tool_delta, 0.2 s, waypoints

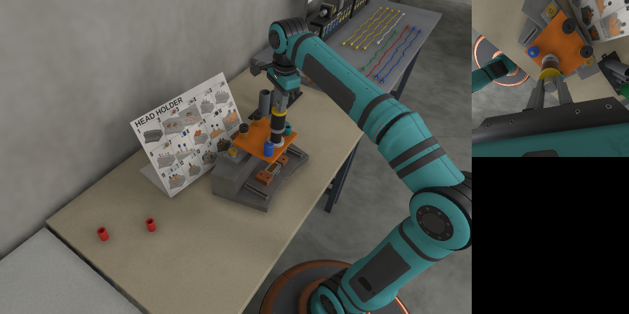R 138 617 820, 0 100 0, -41 0 91, 23. Base. Camera 949, 0 72 70, 100 -1 0

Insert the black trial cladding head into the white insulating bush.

R501499541500501500477 B500501500
